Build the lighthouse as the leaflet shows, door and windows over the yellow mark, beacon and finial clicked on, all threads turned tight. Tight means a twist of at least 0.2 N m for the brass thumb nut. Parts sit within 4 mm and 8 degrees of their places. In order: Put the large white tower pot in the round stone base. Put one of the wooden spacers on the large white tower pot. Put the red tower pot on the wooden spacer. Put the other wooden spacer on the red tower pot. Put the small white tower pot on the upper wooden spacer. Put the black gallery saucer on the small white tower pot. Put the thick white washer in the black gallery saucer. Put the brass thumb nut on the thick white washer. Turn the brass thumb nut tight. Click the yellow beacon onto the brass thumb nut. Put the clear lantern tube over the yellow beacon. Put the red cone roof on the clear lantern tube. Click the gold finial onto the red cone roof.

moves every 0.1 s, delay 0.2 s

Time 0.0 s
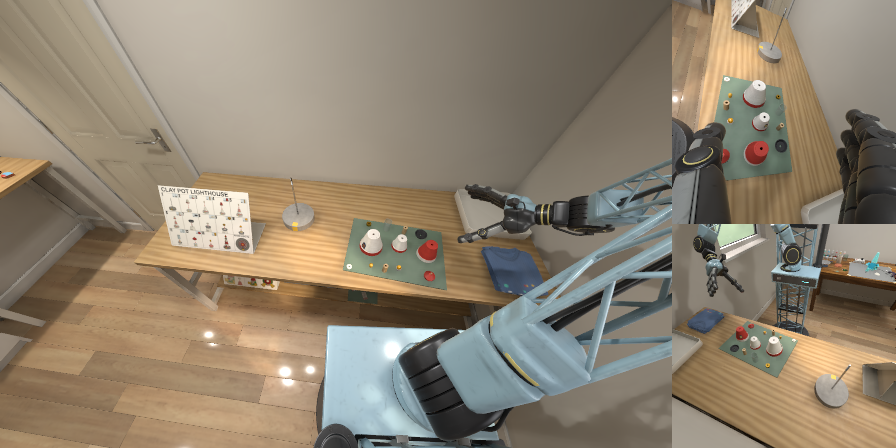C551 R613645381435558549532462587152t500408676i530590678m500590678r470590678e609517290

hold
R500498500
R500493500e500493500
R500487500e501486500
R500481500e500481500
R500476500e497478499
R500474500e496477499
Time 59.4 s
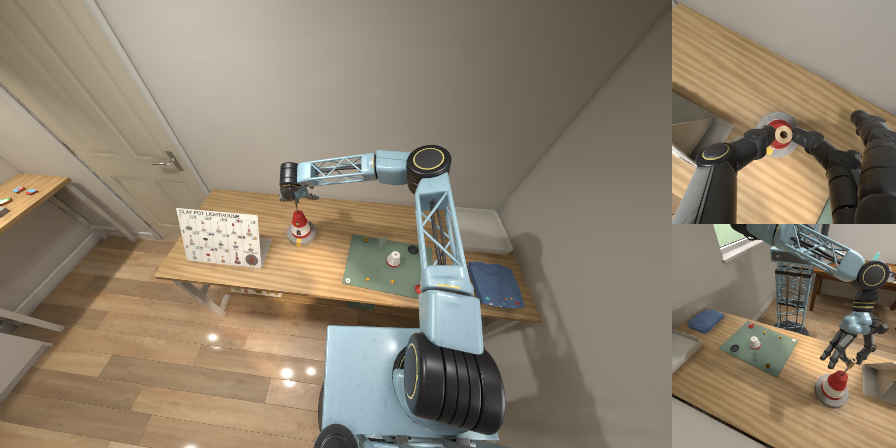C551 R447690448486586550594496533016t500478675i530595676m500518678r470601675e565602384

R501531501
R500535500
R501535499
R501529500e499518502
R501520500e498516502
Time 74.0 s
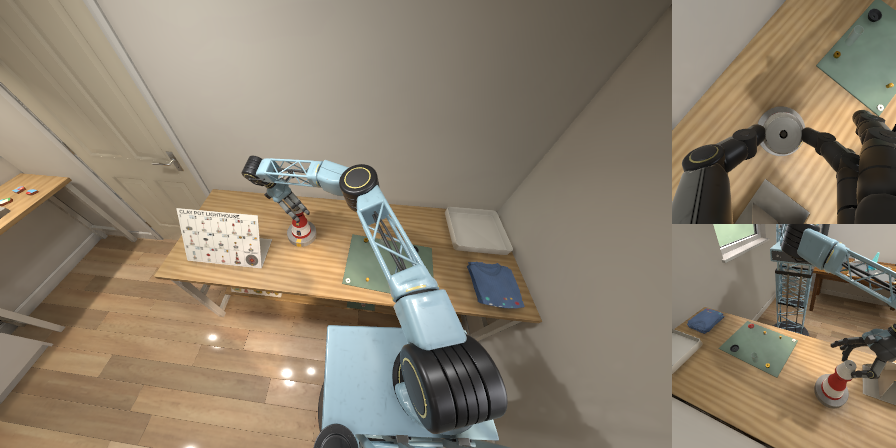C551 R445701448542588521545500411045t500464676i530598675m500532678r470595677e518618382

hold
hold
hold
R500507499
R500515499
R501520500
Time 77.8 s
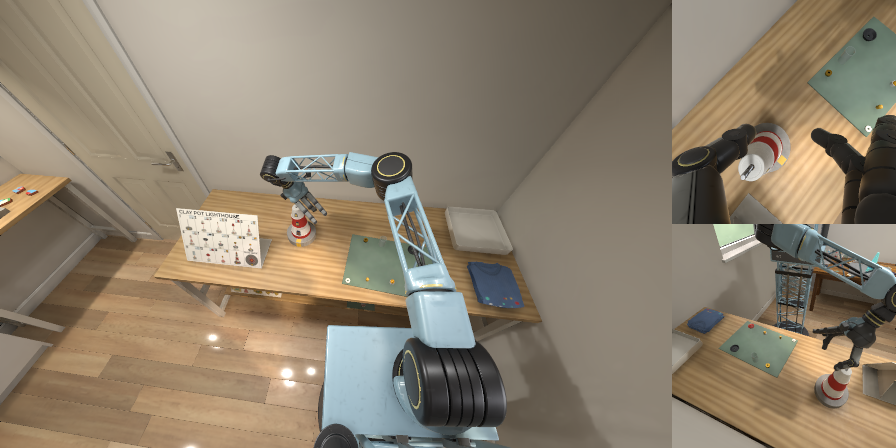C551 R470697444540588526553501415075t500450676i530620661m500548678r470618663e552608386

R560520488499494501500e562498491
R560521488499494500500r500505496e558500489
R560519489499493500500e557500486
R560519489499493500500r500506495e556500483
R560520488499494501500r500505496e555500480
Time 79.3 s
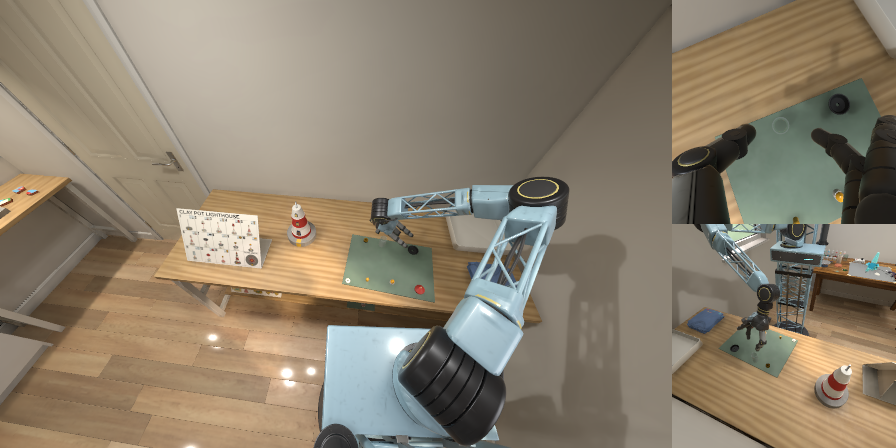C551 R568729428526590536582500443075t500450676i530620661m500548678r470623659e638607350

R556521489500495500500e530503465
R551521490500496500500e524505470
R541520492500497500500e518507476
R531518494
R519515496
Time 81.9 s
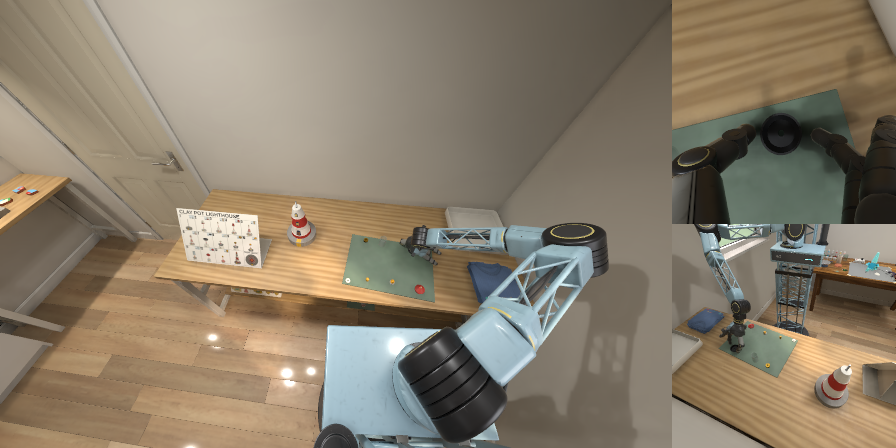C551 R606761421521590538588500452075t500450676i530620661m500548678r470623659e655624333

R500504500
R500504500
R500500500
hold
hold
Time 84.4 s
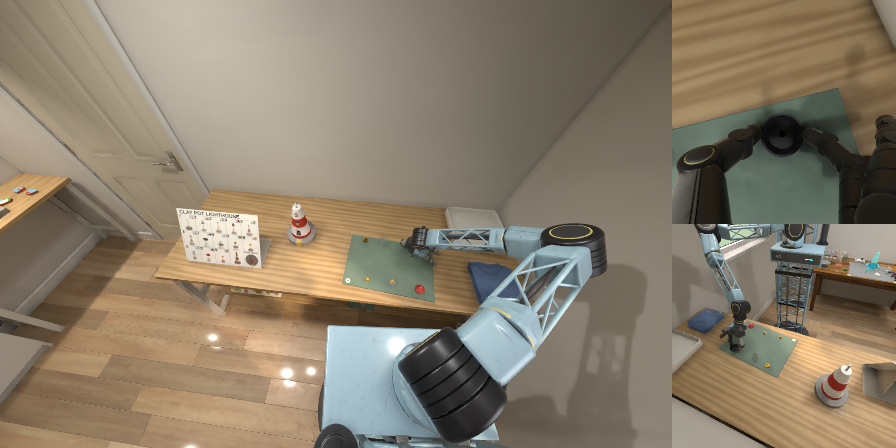C551 R605760421521590538588500452055t500458676i530616664m500536678r470615665e655621333

R461466507500496500500i500492505r500492505e486481516
R452467509500494500500i500492505r500492505e483481520
R447469510499492500500i500492505r500492504e480481523
R445471511499491500500e476482526
R444474510500490500500r500496502e475484525
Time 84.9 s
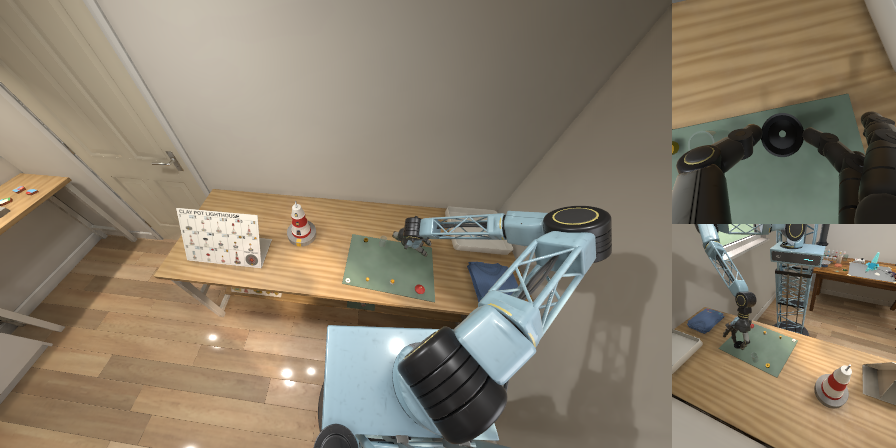C551 R586743424518590540591500459054t500458676i530604672m500536678r470603673e647610341

R443475510500489500500r500496502e475485524
R444475511500489500500e473486524
R444476511500489500500e473487523
R443476511500489501500e472488522
R443475510500489501500e469488522
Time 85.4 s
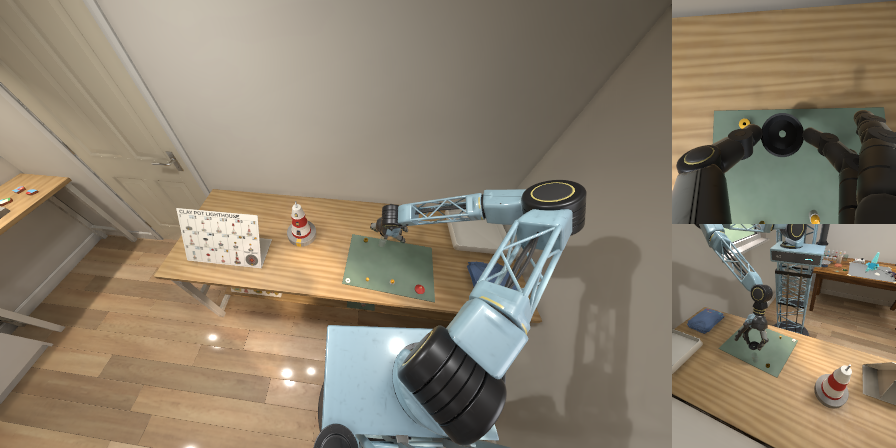C551 R556729429511590543597499477054t500458676i530599675m500536678r470596676e633602355

R443475510500489500500e468486521
R444476511500490500500e468488520
R444475511500490501500e469490518
R444475510500489501500e468491517
R444475511500489500500e468490516
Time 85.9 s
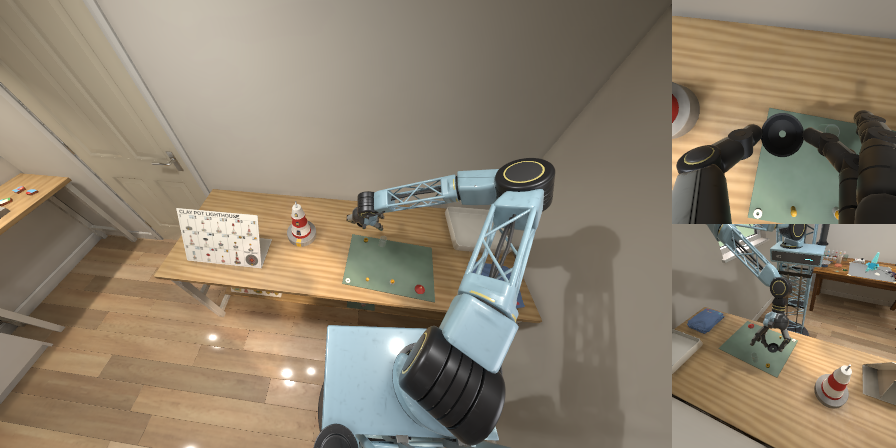C551 R525715434502590544600499497054t500458676i530599675m500536678r470595676e615596366

R444476511500489500500e466492516
R443475511500489501500e465494515
R444475510500489501500e467495513
R444476510500489501500e465497513
R444477510500490500500e463498513
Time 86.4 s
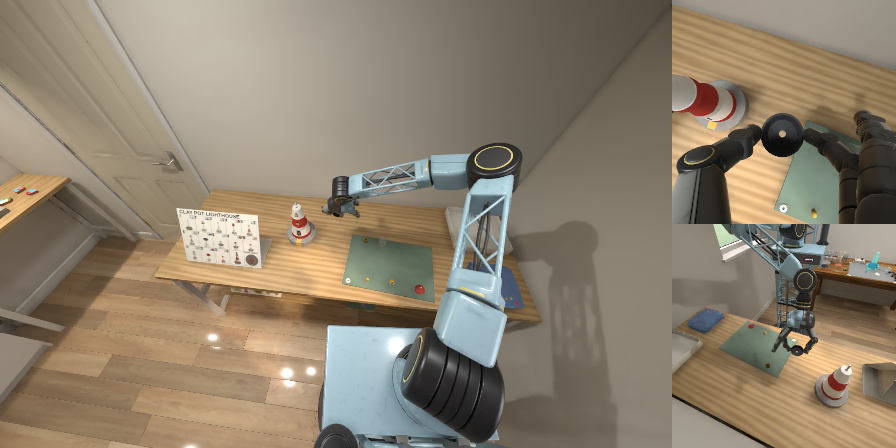C551 R497704439494590543599500515054t500458676i530599675m500536678r470595676e600592373

R446478510501492500500e463499512
R451481509501494501500
R460486507500496501500
R470490506500498501500
R479497504
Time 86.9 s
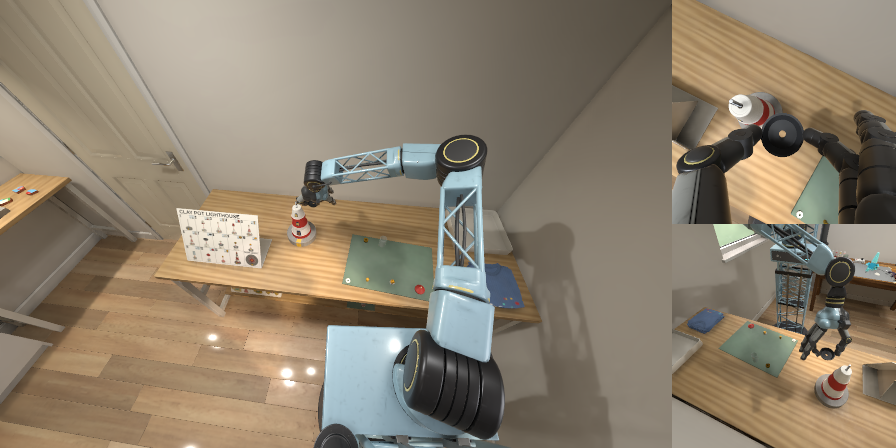C551 R465691444486590541595500532054t500458676i530599675m500536678r470595676e577591380

R487502502
R494504501
R498503500
R500502500
hold
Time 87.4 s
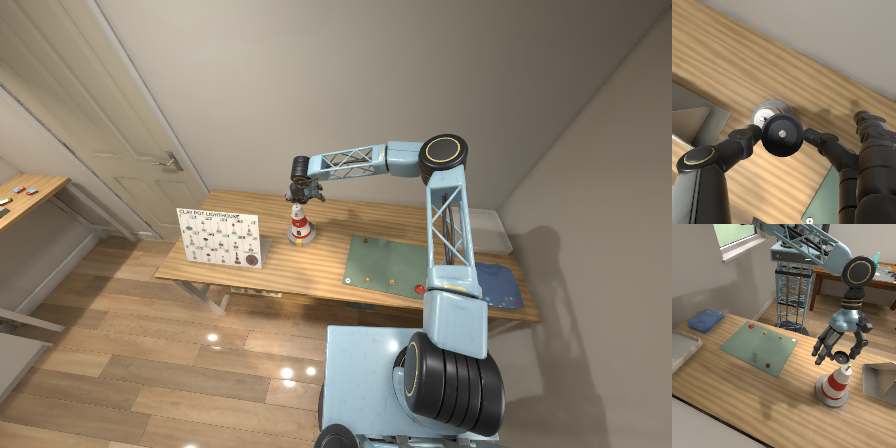C551 R457691446486590541594500533054t500458676i530599675m500536678r470595676e571592381

hold
hold
hold
R489500502
R479500505e480508505
R477501506
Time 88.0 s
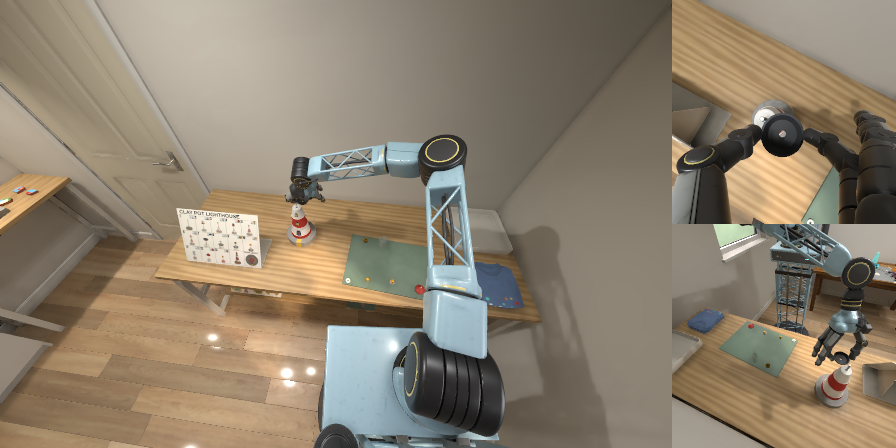C551 R456691446485590541594500533054t500458676i530599675m500536678r470595676e570593382

R483501505
R491500503
R495500501
hold
hold
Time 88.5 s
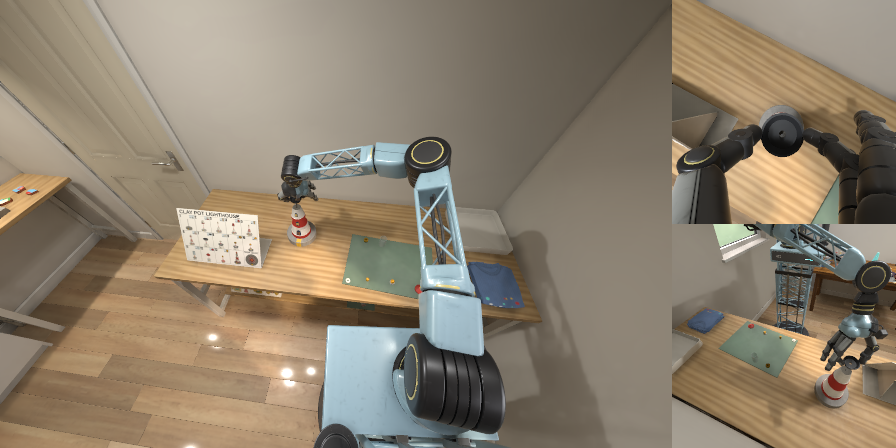C551 R447691448485590541594500533054t500458676i530599675m500536678r470595676e562595383

hold
hold
hold
R500502499
R501504499
R501505499
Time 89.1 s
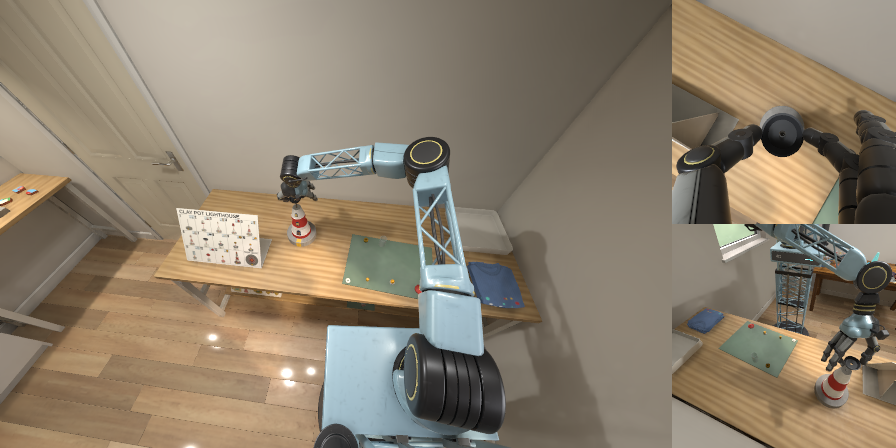C551 R447691448485590541594500533054t500458676i530599675m500536678r470595676e562595383

R501505500
R500505500
R500505500
hold
hold
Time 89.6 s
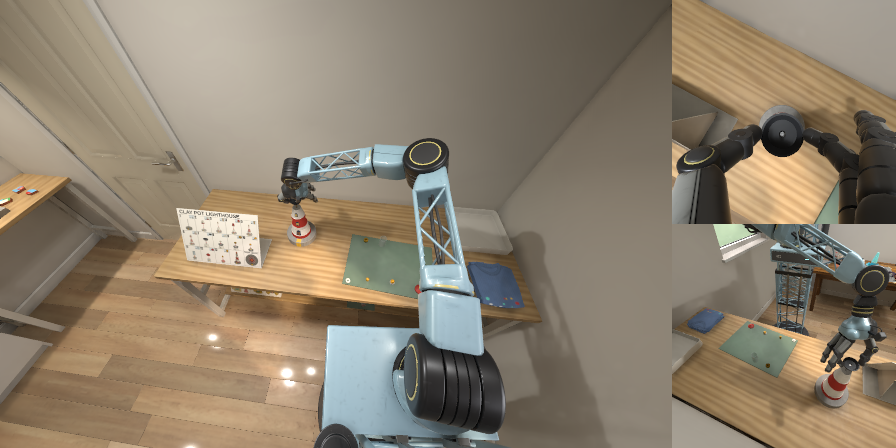C551 R447694448485590541594500533054t500458676i530599675m500536678r470595676e562597384

hold
hold
R500507500
R500514500
R500518500
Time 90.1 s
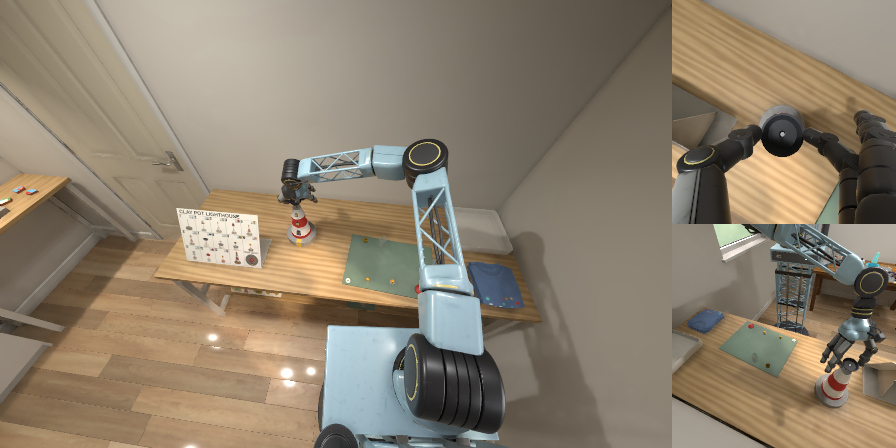C551 R447695448485590541594500533054t500458676i530599675m500536678r470595676e562597384

R500517499
R500513499
R500509499
Re500505501
hold
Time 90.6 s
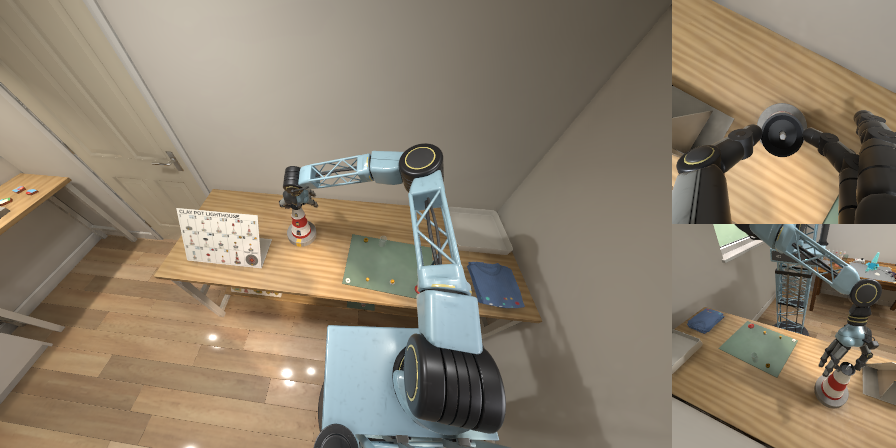C551 R447703448485590541594500533054t500458676i530599675m500536678r470595676e561601385

R501502500
hold
Rt500509499
Rt500502502i500504498m500496501r500504498
Rt500481506i500512492m500512504r500514492
Rt500465504i500514491m500535504r500517490
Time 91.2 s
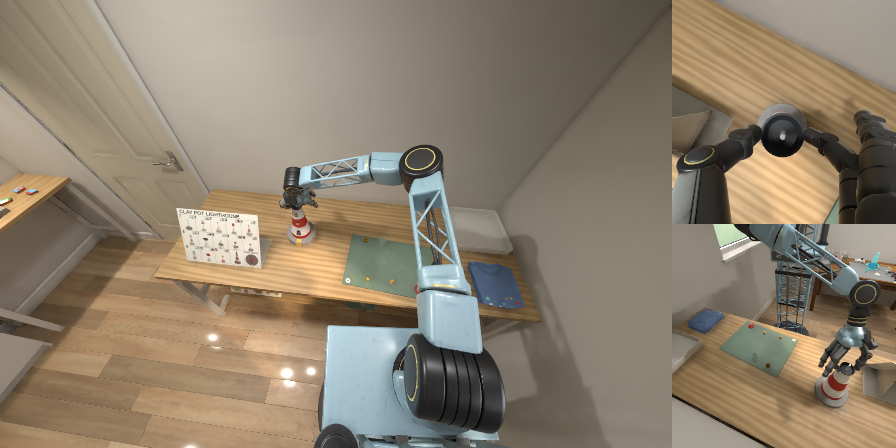C551 R447703448485590541594500533055t500458676i530600675m500536678r470596676e561602385

Rt500457499i500520486m500551499r500516490
Rt500467496i500515488m500540496r500515489
Rt500479495i500510492r500512491
Ri500504496r500509493
Rt500496499
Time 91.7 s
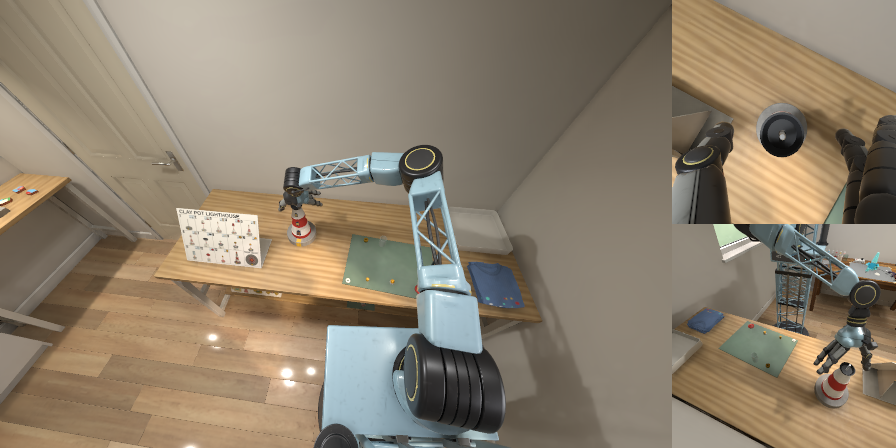C551 R447704448485590541594500533152t500413678i530621661m500588679r470620661e561602385

R500498500t500499499i500503497m500500499
R501491499t500504499m500496499
R503484496t500507499m500492500
R514486484500499499500t500509499m500491500
R525494472498498499500t500510500m500490500
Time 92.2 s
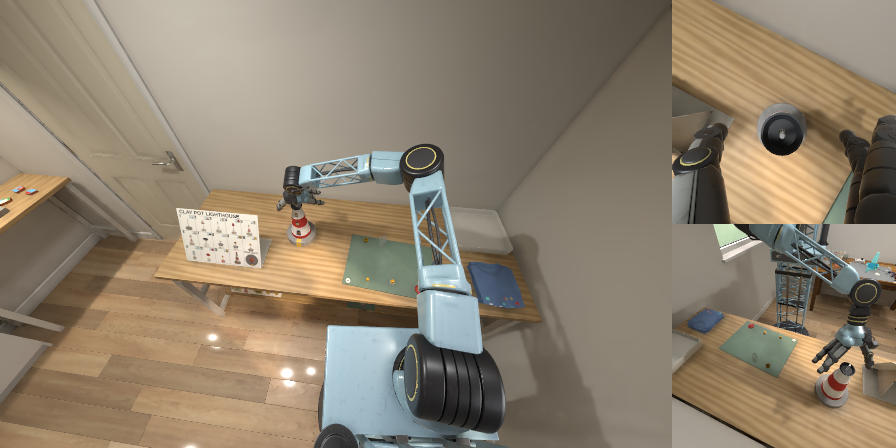C551 R448700447485590541594500533148t500413676i530621660m500585678r470625657e562600384

R533505463496495499500t500509500m500490500e536493493
R536514459494492498500t500507500m500490500e539500493
R537521458492491497500t500506500m500490500
R536524459491491496500t500506500m500489500
R536525459491490496500t500507500m500489500
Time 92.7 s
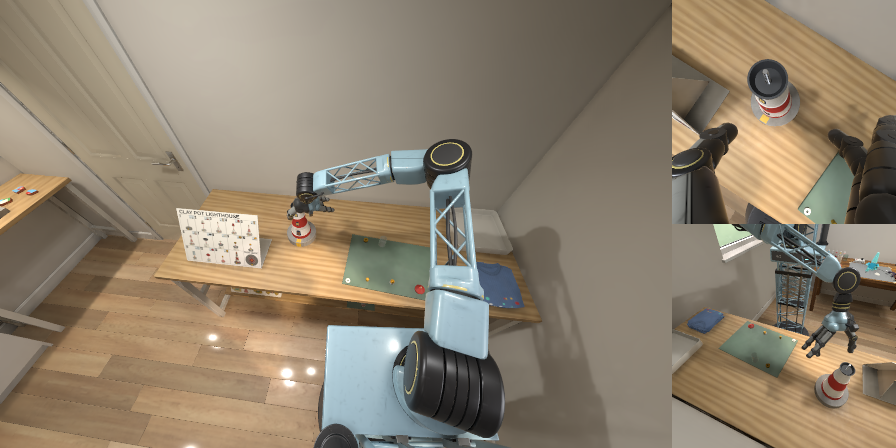C551 R464704428485593533591500542119t500426676i530621660m500568678r470625657e580596380

R536526459491490496500t500508499m500489500
R536526458492490495500t500508499m500489500e527508493
R535526459492490495500t500508500m500489500
R535526459492491495500t500508500m500488495
R535527459492491495500t500509500m500488490
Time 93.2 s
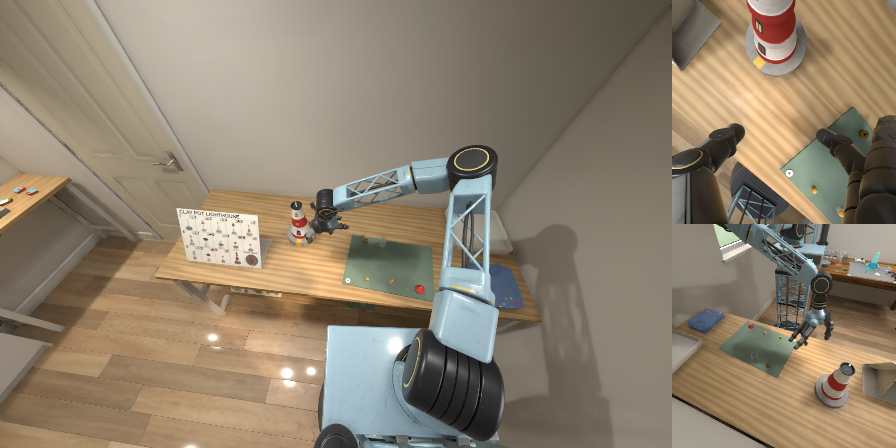C551 R484718406488598518581499558092t500436676i530621660m500551678r470625657e595598376

R535527459492490494500t500509500m500489486e518508494
R535527460492490494500t500509500m500491487e515510495
R533527462493491494500t500509498m500491492e513509496
R530527464494492495500t500510492m500497496
R525525470496495496500t500511488m500498499
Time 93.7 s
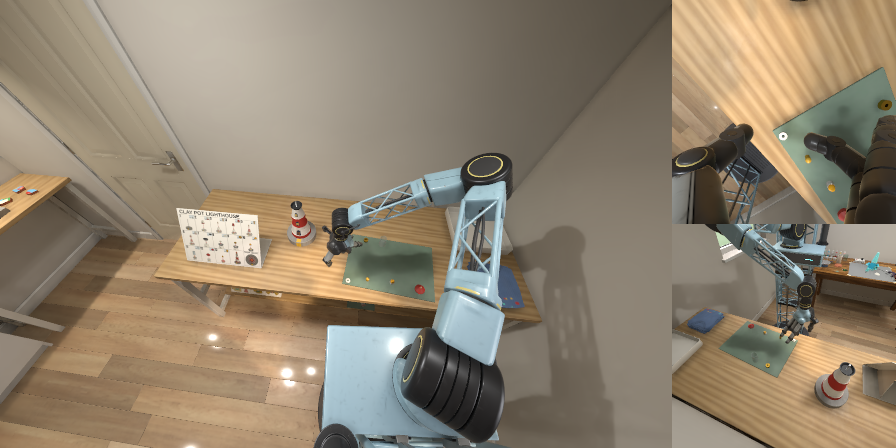C551 R503732385496600504570500572061t500449676i530621660m500533661r470625657e604602373

R519522478498497497500t500511485m500497500
R511518486t500510488m500497500
R505513493t500509493
R503508497t500497504i500503497m500497499r500499501e503510500
R501505499t500495504i500504497m500499500r500500499e503507500
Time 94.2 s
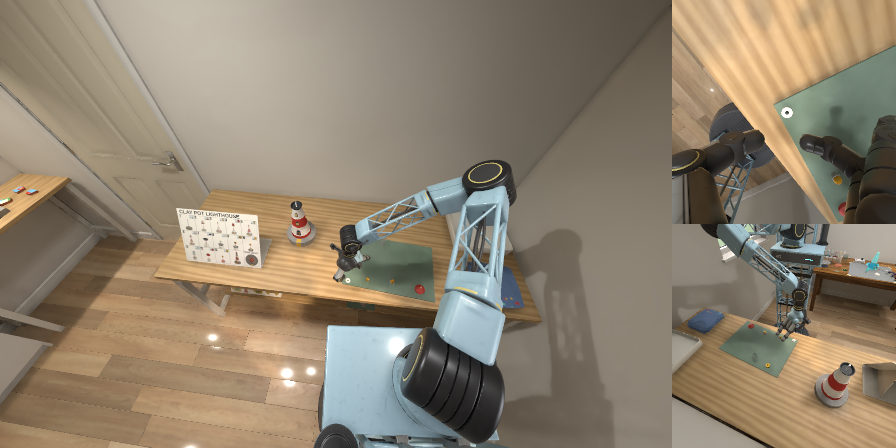C551 R512743374500600500566500576039t500466658i530621660m500529660r470625657e607607373

Rt500498499r500500499e501503500
Rt500504497m500501500r500501499
hold
hold
R501507502t500503499
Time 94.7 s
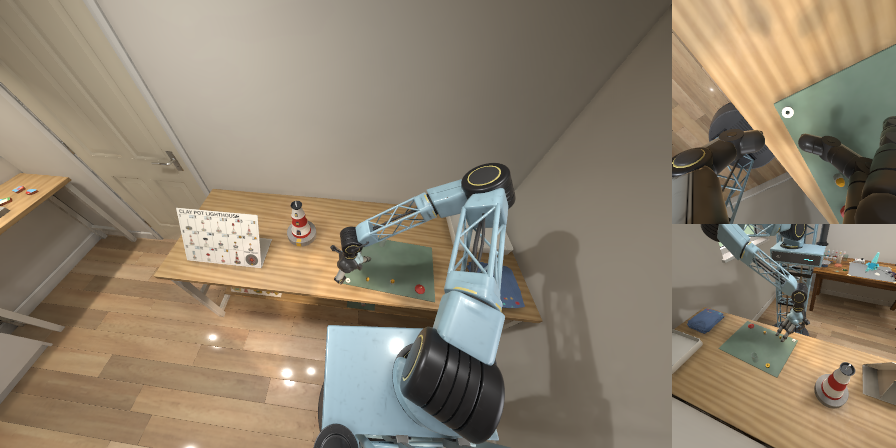C551 R513744374500600500566500576039t500466658i530624657m500528660r470625656e608608373

R501516503
R500526504t500502500
R500532504
R500532503e497526504
R501528502e499525502
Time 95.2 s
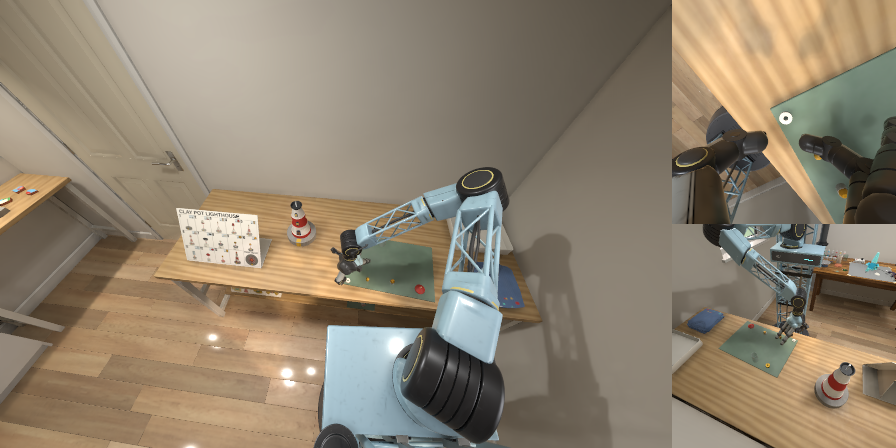C551 R513755376500600500566500576036t500469658i530625657m500528660r470625657e605616375

R501521501
R500514500
R500507499
R500504500
hold
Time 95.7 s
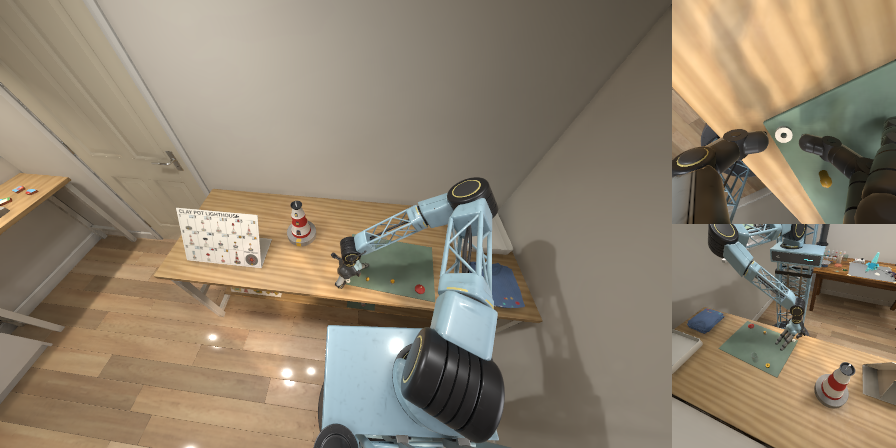C551 R513765376500600500566500575036t500469658i530625657m500528660r470625657e604624376

hold
hold
R501501499
R501503500
R501504500
R501504500
